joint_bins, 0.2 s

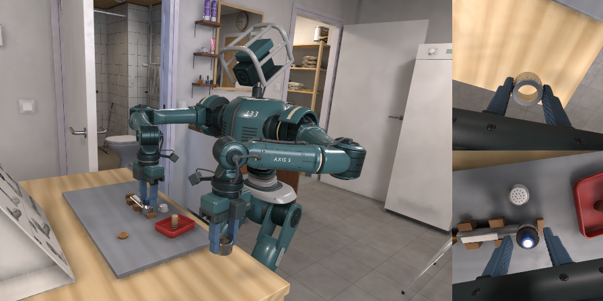R joints 88 18 -91 86 -91 88 -112, 481 -35 68, 0 1 -100, 0 100 1, 48. L joints 89 54 -84 83 89 -95 119, 519 340 106, -1 0 -100, -100 0 1, 43. Torso joints 380. Base. Camera 963 755 467, -70 -67 -24, -70 71 7

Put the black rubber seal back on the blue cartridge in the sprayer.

132 130 131 133 132 133 131 111 128 128 128 128 128 128 128 78 128 128 128 128
